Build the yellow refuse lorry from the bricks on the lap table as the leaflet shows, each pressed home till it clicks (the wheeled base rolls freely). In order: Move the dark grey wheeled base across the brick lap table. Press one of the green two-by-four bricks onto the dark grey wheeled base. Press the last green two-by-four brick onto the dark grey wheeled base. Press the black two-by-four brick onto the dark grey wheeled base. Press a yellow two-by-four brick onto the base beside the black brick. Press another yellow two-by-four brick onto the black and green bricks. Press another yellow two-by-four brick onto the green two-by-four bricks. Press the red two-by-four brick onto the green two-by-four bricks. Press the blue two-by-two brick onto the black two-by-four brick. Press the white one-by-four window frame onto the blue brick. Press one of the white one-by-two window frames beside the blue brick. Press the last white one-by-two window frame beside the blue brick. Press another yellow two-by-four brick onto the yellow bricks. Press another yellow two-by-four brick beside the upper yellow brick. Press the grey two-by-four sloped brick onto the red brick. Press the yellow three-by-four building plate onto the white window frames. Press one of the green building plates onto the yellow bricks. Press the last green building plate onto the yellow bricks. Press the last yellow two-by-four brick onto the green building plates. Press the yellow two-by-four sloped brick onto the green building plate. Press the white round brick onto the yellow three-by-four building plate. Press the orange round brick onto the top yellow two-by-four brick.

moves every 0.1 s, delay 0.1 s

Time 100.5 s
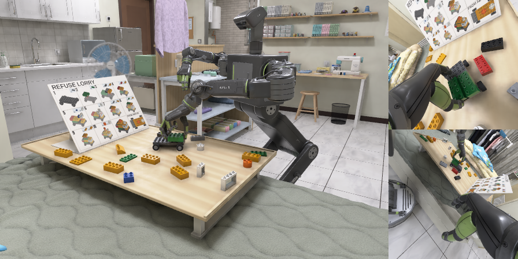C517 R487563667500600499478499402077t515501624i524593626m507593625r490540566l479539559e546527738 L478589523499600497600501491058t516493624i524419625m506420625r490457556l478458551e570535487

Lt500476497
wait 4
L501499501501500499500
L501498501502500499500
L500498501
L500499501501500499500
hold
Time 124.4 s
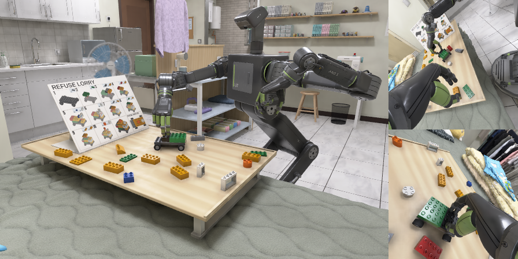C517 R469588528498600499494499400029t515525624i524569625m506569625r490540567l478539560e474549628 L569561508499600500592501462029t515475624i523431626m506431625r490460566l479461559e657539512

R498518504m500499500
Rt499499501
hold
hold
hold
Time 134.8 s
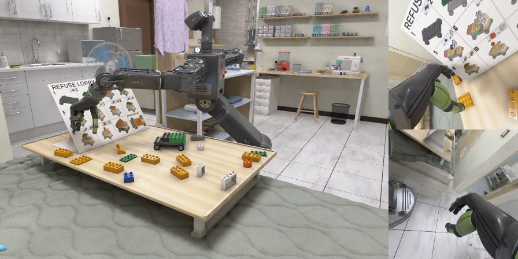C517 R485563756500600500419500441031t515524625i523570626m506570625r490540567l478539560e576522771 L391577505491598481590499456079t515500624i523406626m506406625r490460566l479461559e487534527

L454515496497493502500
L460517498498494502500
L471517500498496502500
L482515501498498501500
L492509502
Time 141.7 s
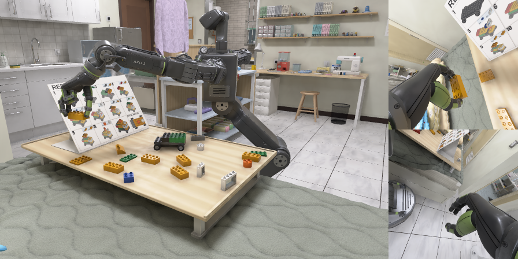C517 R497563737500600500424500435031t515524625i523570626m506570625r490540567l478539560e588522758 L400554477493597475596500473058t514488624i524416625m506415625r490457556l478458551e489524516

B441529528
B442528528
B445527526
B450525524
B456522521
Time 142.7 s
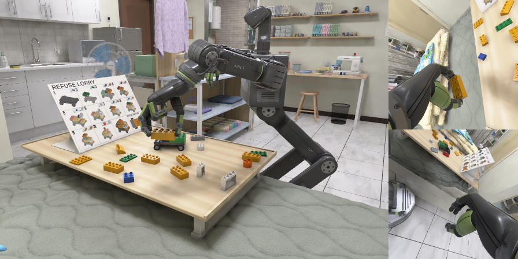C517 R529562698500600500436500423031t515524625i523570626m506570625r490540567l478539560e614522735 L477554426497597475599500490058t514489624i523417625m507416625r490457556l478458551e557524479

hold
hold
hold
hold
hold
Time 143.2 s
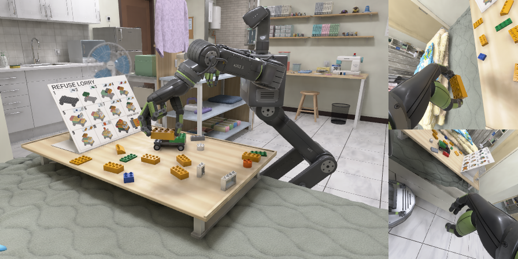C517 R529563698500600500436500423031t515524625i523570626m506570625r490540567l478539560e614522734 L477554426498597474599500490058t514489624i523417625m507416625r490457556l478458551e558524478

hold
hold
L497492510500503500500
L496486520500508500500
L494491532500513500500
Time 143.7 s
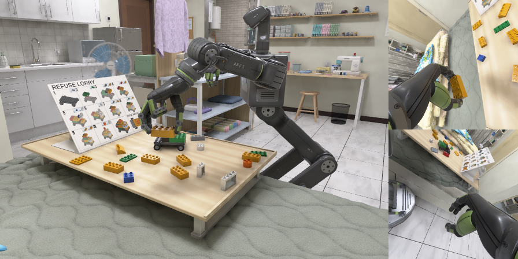C517 R529563698500600500436500423031t515524625i523570626m506570625r490540567l478539560e614522734 L476552429496597474599500486058t514489624i523417625m507416625r490457556l478458551e558523478

L492500541500516500500
L492507545500517499500
L492510546501518499500
L491512546501519500500
L491513545501518500500
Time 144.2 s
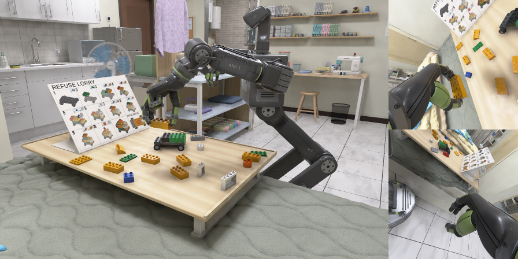C517 R529563698500600500436500423031t515524625i523570626m506570625r490540567l478539560e614522734 L472554451489596476590499456058t514489624i523417625m507416625r490457556l478458551e563526477

L491513545501518500500
L491512545501518500500
L491512546501518500500
L491512546501519500500
L491512545501519500500e491497503
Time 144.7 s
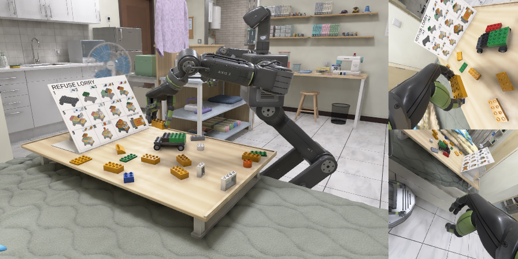C517 R529563698500600500436500423031t515524625i523570626m506570625r490540567l478539560e614522734 L468561476481596481570500428058t514489624i523417625m507416625r490457556l478458551e563528477

L491512545500518500500e489494503
L492512544500518500500e486497503
L492512544501518500500
L491513544501518500500
L491512545500518500500
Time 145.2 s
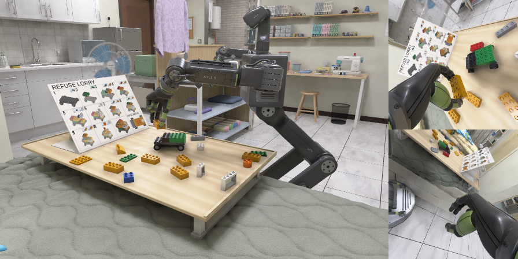C517 R529563698500600500436500423031t515524625i523570626m506570625r490540567l478539560e614522734 L464568501476596489541500409058t514489624i523417625m507416625r490457556l478458551e556527478

L491513545500518500500
L491514544501518500500
L492519540501516499500
L493522535500514500500e476500511
L496521524500510500500e483503508
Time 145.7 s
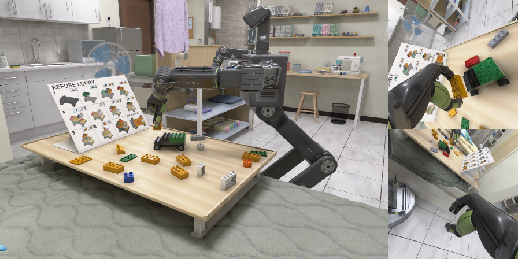C517 R529563698500600500436500423031t515524625i523570626m506570625r490540567l478539560e614522734 L459577525475597497509500400058t514489624i523417625m507416625r490457556l478458551e543528483

L498517512500505500500e492506504
L500511504500502500500e496503502
L500503501
hold
hold
hold
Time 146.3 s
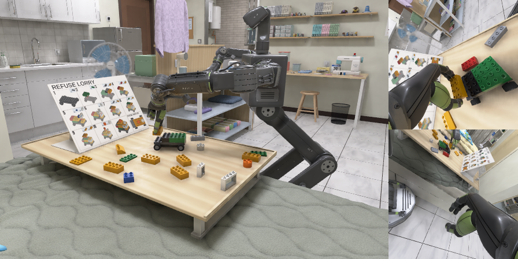C517 R529563698500600500436500423031t515524625i523570626m506570625r490540567l478539560e614522734 L458584530474597499502499400058t514489624i523417625m507416625r490457556l478458551e538529486

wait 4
L500500499
hold
hold
hold
L502505498
L503510497500499500500
L502511498
L500509500
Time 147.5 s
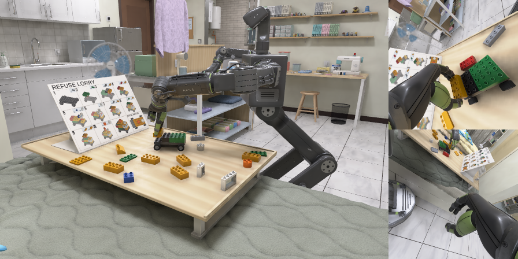C517 R529563698500600500436500423031t515524625i523570626m506570625r490540567l478539560e614522734 L459586529474597499502499400058t514489624i523417625m507416625r490457556l478458551e539529485

L500505500
hold
hold
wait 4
L500500501
L500501502501500499500
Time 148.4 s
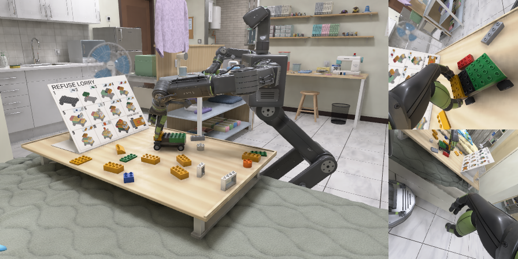C517 R529563698500600500436500423031t515524625i523570626m506570625r490540567l478539560e614522734 L459589529474597499503499400058t514489624i523417625m507416625r490457556l478458551e539530485

hold
L500501500500500500500
L500501500
L500502500
L500503499
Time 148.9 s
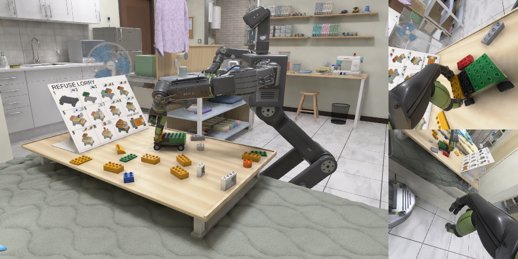C517 R529563698500600500436500423031t515524625i523570626m506570625r490540567l478539560e614522734 L459589530475597499503500400058t514489624i523417625m507416625r490457556l478458551e539531485

L500504499
L500507499t504467493
L500508498
L500508498
hold
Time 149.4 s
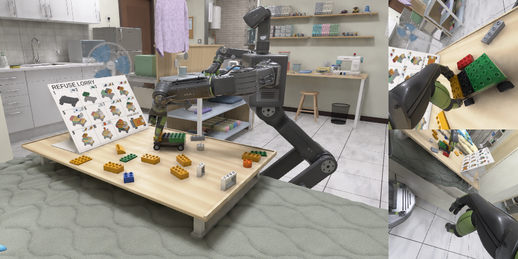C517 R529563698500600500436500423031t515524625i523570626m506570625r490540567l478539560e614522734 L459590530474597499503500400058t514489624i523417625m507416625r490457556l478458551e539531485

hold
hold
hold
L500504498t505470494i499516498m500515497
L499501499t504472495i499514499
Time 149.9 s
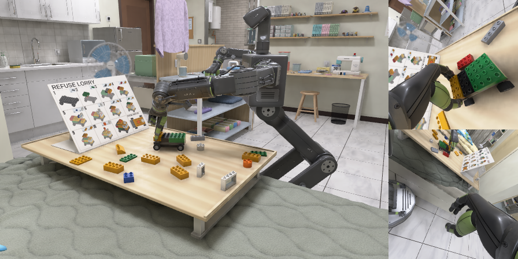C517 R529563698500600500436500423031t515524625i523570626m506570625r490540567l478539560e614522734 L459590530474597499503500400058t514489624i523417625m507416625r490457556l478458551e539531486

L498499499500500500500t504473496m500514498
L498499499t503474496i498513499m500513498
L499499500t502475496
Lt501476496
Lm500512498
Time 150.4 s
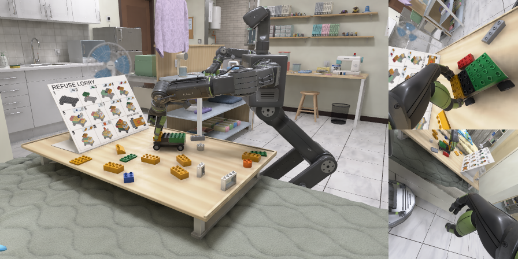C517 R529563698500600500436500423031t515524625i523570626m506570625r490540567l478539560e614522734 L458589530474597499503500400058t516489624i523416625m506416625r490457556l478458551e538531486

hold
Li499513499
Lt500477497
hold
Li499512499
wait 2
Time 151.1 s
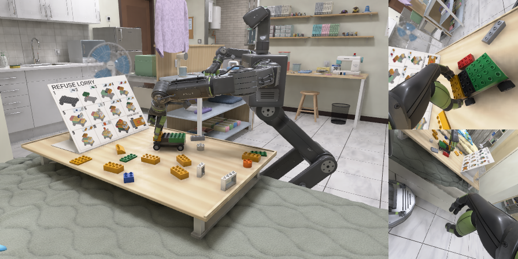C517 R529563698500600500436500423031t515524625i523570626m506570625r490540567l478539560e614522734 L458589530474597499503500400058t515490624i523417625m506416625r490457556l478458551e538531486

L500498499
L500497499500501499500
L500497499
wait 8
L500500500
L501501501499500500500
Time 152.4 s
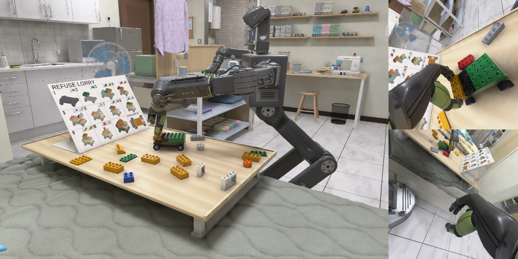C517 R529563698500600500436500423031t515524625i523570626m506570625r490540567l478539560e614522734 L458589529475597499502500400058t515490624i523417625m506416625r490457556l478458551e538531486

hold
L500501500
L500501500
L500502500
L500503500
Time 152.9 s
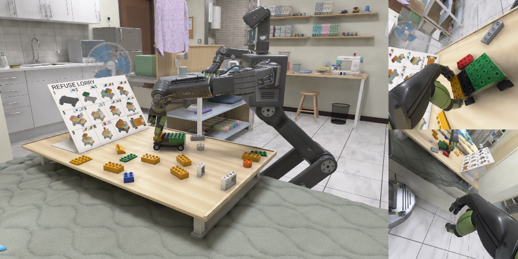C517 R529563698500600500436500423031t515524625i523570626m506570625r490540567l478539560e614522734 L459589530475597499502499400058t515490624i523417625m506416625r490457556l478458551e538531486

L500504500
L500506499
L500508498
hold
hold
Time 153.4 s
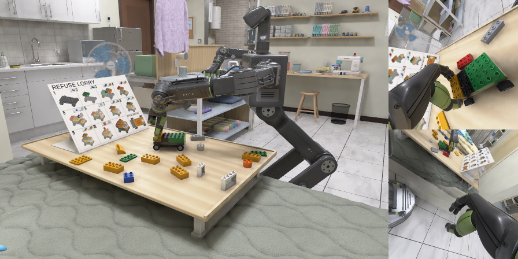C517 R529563698500600500436500423031t515524625i523570626m506570625r490540567l478539560e614522734 L459590530474597499502499400058t514490624i523417625m506416625r490457556l478458551e538531486

hold
hold
hold
hold
L500503498t501488499i499506500m501506499
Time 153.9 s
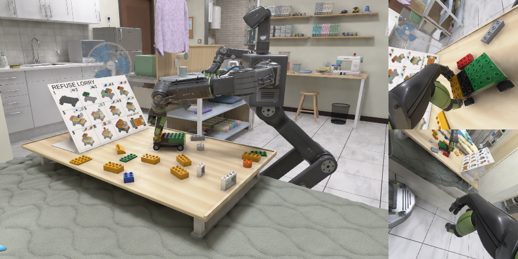C517 R529563698500600500436500423031t515524625i523570626m506570625r490540567l478539560e614522734 L459590530474597499502499400058t514490624i523417625m506416625r490457556l478458551e538531486

L499500498499500500500t501500500i500501500m500501500
Lt500502500i500498500m500498500
L499500499t500504500i500496500m500496500
Lt500506500i500494500m500494500r500501502l500501501
L500499500i500495500m500495500r500502506l501503503
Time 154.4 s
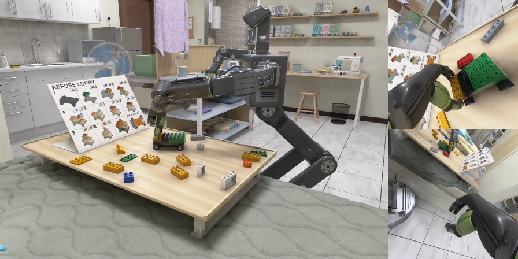C517 R529563698500600500436500423031t515524625i523570626m506570625r490540567l478539560e614522734 L458590529474597498502499400065t515493624i523413625m506412625r490457556l478458551e538531486

L500492500t500503500i500498500m500499500r500501505l500501504
L500485500500501499500t500493500i500506500m500506500r500501508l501501507e499492501
L500484500501503493500t500488500i500512500m500512500
L500486500501505487500t500488500i500511500m500512500
L499492500500506484500t500489500i500512500m500512500
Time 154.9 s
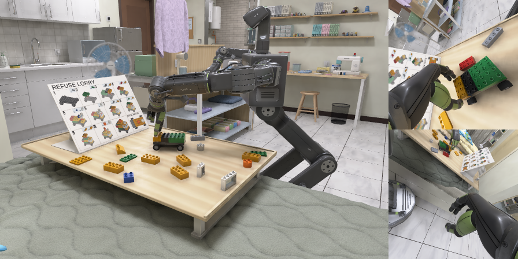C517 R529563698500600500436500423031t515524625i523570626m506570625r490540567l478539560e614522734 L459585529481598500499499400055t515488624i523419626m506418625r490460566l479461559e536529487

L499497500500506485500t500490500i500511500m500511500l500500501
L500499501500504490500t500492500i500505500m500505500
Lt500498500i500504500m500504500
L501500499500500500500t500501500i500501500m500501500
L501500499t501493499i500506499m500505499r500500499l500500499
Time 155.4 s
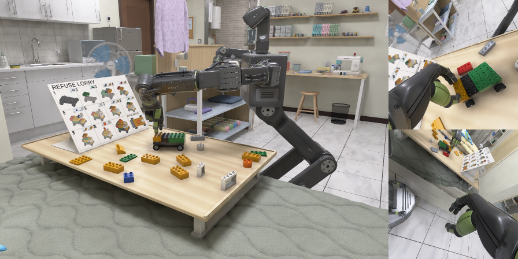C517 R529563698500600500436500423031t515524625i523570626m506570625r490540567l478539560e614522734 L459583529499600500491500400033t515477624i523430626m506430625r490460566l479461560e526528494

Lt500497500i500501500m500501500r499500500l501500500
Lt501492498i500504499m500504499r500500499l500500499
Lt500502500i500498500m500499500r500500501l500500501
hold
Lm500498501
hold
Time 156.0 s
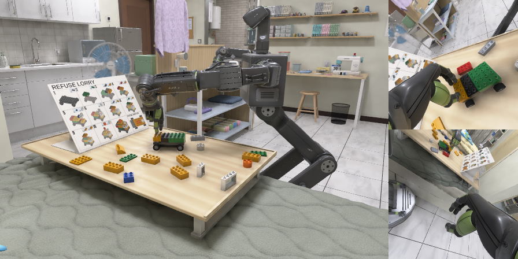C517 R529563698500600500436500423031t515524625i523570626m506570625r490540567l478539560e614522734 L459583529498600501491500400027t515474624i523432625m506432625r490460566l479461560e527529494

L500502500l500500499
L500505500
L500507500
L500507500
L500507499
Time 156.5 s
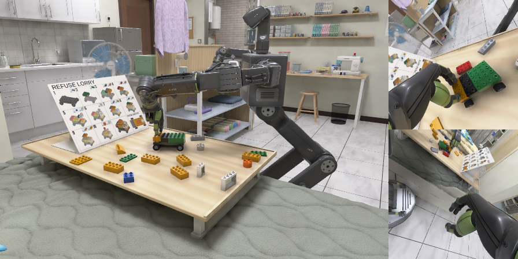C517 R529563698500600500436500423031t515524625i523570626m506570625r490540567l478539560e614522734 L459585529498600501492501400029t515475624i523432625m506431625r490460567l478461559e527529494

L501509498
L501512497
L501514496i501498501
L500516496t500497500i500499501m500501500r500500499
L500517496t501493499i500502500m500503499r500500497l501500499
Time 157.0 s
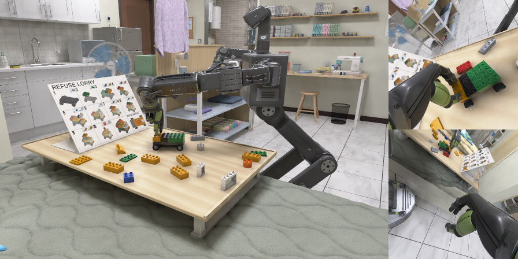C517 R529563698500600499436499423031t515524625i523570626m506570625r490540567l478539560e614522734 L459586529497600501492501400029t515475624i523432625m506432625r490460567l478461559e527530494

L500516496t501489498i500504499m500505498l501500497
L501517496r500500497
Lt501492499m500501500r500500497l501500497
L501516494t499508502i500497502m500495502r500500502l500500502
Lt499511502i501496503r500500502
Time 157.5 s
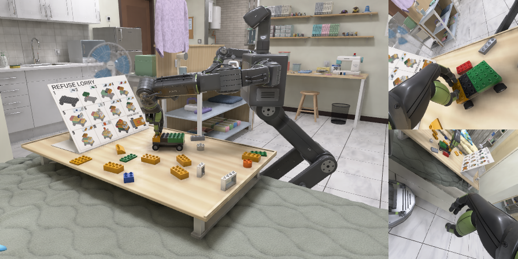C517 R529563699500600499436499423031t515524625i523570626m506570625r490540567l478539560e614522734 L459587530498600503492502400017t516466623i523434623m506436624r490460562l479461556e526531494

Lm500495501r500500502
L501516494t500503500i501496503m500495501r500500502l500500502
Lt500503501i501495503l500500501
Lt500504501m501496502
Li501494502
Lt499505501i501493502
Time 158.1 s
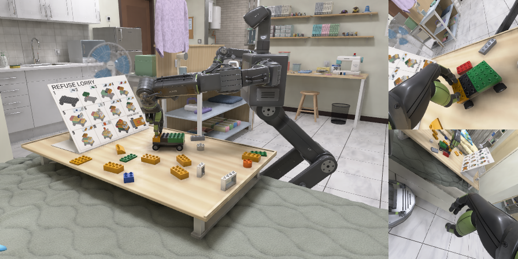C517 R529563698500600499436499423031t515524625i523570626m506570625r490540567l478539560e614522734 L459586530498600503492503400026t515473624i523434625m506431625r490460566l479461560e526531494

L501518494
L501519494t499506501i501492502m500498501
L501520494
Lt499507501
Li501491501
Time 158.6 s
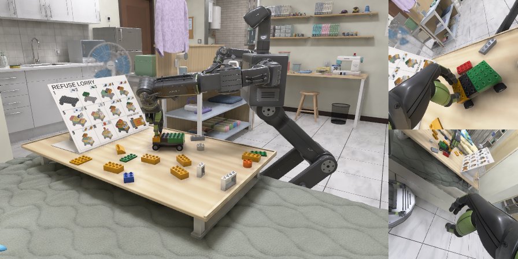C517 R529563698500600499436499423031t515524625i523570626m506570625r490540567l478539560e614522734 L459586530497600504492503400026t515473624i523433625m506431625r490460566l479461560e526531494

Lt499508500
L498501498500500500500t499509501
Li502491502m500499501
Li501496501
L501501500t500498500i499504499m500502500
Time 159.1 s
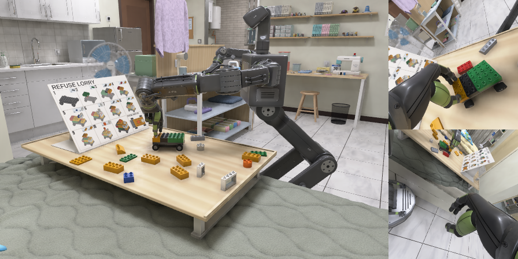C517 R529563698500600500436500423031t515524625i523570626m506570625r490540567l478539560e614522734 L458586529498600505492505400038t514480625i525425626m506429626r490460566l479461560e526531494

Lt500496500i499507499
Lt500495499i499506499
Lt501495499i499506499m500501500
Lt501493499i499507499
L502509498499500499500
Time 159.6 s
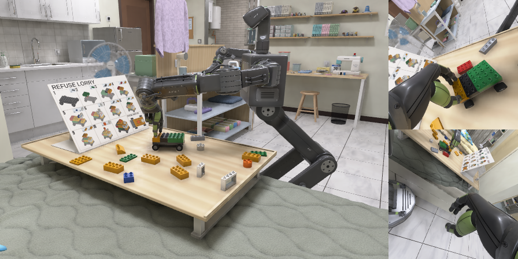C517 R529563698500600500436500423031t515524625i523570626m506570625r490540567l478539560e614522734 L458586530497600504492504400037t514480625i524427626m506431626r490460566l479461560e526531494

L504518497497500498500t501491499i499508499
L505521496496500498500i499509498
L503521495t502488498i499509498
Lt502487498i499509498
Lt502485497i499510498
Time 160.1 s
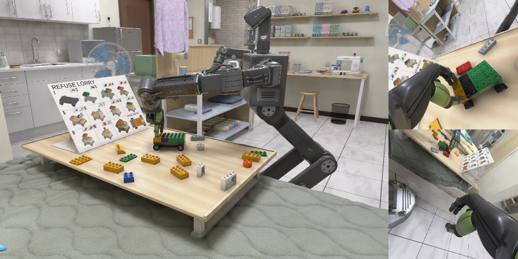C517 R530563699500600499436499423031t515524625i523570626m506570625r490540567l478539560e614522734 L460586530497600503492503400037t514482625i524428625m506433624r490460566l479461560e527532494

Lt502484497i499511498m500498502
Lt502483497
Lt502485497i499509499m500494503
L502516496m500493503
L501510498498500499500t503484497i499509499m500492503
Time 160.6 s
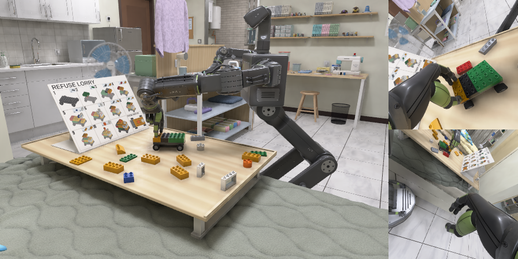C517 R529563698500600500436499423031t515524625i523570626m506570625r490540567l478539560e614522734 L459587530497600503492503400037t514482625i524428625m506432624r490460566l479461560e527532494

L500506499m500492503
L500503501499501500500t503484496m500492503
L500499501m500491503
L500495501
L500488499499498500500e501491499
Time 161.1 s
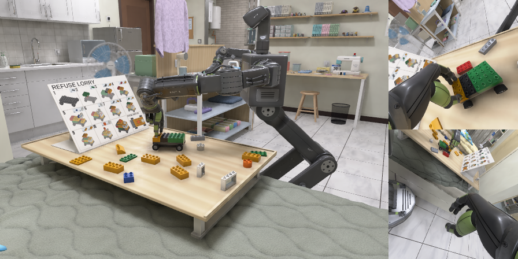C517 R529563698500600500436500423031t515524625i523570626m506570625r490540567l478539560e614522734 L459586530497600504492503400035t516477624i524426626m506428625r490460566l479461560e527531493

L500481496500495500500t501494499i500498500m500497501
L500480488500490500500t499520503i500480501m500491498
L499485482499486499500t498532503i500471501m500484498
L499492479499484499500t498529502
L498497479500483500500t499517500
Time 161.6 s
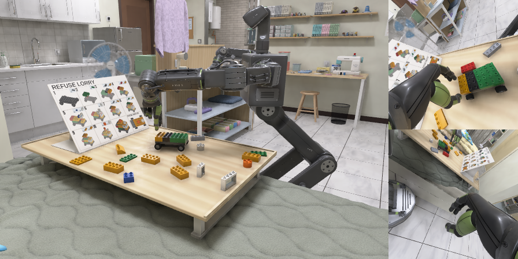C517 R529563698500600500436500423031t515524625i523570626m506570625r490540567l478539560e614522734 L459579526498600502503503400043t516477624i523423626m506416626r490460566l479461560e531528490

L499500478500482500500
L499500478499482500500
L499500479499483500500
L498500479500483499500
L498500479500483499500
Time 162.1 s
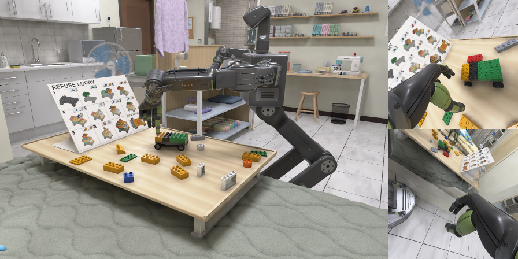C517 R529563698500600500436500423031t515524625i523570626m506570625r490540567l478539560e614522734 L458578513498600501539501408080t515501624i523406626m506406625r490460566l479461560e539528485

L498500479499483500500e513498494
L499501479499483500500e512495495
L499501479500483500500e511497495
L499501479500483500500
L498502479500483500500
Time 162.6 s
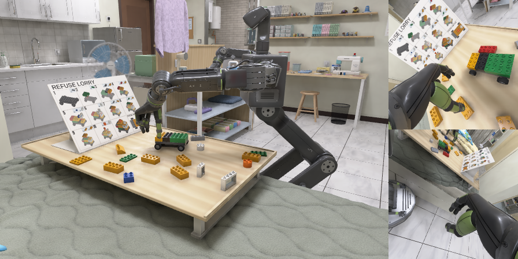C517 R529563698500600500436500423031t515524625i523570626m506570625r490540567l478539560e614522734 L457578501499600500566501425080t515501624i523406626m506406625r490460566l479461560e545527482

L498507480500483499500
L499511481499484499500
L499515486499488500500
L499516492500493500500
L500512496500497500500
